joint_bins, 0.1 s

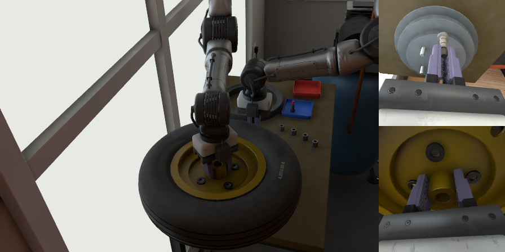R joints 29 -6 -11 60 0 -90 -33, 562 -121 216, 0 0 -100, -71 71 0, 38. L joints 38 3 -100 82 38 -75 91, 281 -84 153, 0 0 -100, 0 100 0, 7. Torso joints 657. Camera 1198 94 837, -74 -32 -59, -33 94 -10

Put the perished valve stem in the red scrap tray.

128 128 128 128 128 128 128 1 126 130 127 134 125 125 132 0 128
